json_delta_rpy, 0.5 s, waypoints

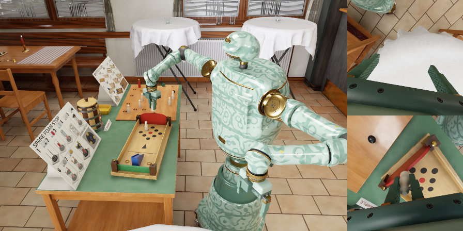R 338 -479 154, 1 -1 -100, -41 91 -1, 21. L 336 422 199, 0 0 -100, 0 100 0, 110. Base. Camera 868 882 942, -38 -77 -51, -89 45 -2

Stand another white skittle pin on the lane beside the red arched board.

{"right": {"position": {"x": 24.5, "y": 33.5, "z": -77.0}, "rotation": {"roll": 0.4, "pitch": 0.2, "yaw": 0.0}, "grip": 0.00}, "left": {"position": {"x": 0.2, "y": 0.0, "z": -0.1}}, "base": {"forward": 0.1, "left": 0.6, "turn_left": 0.0}}
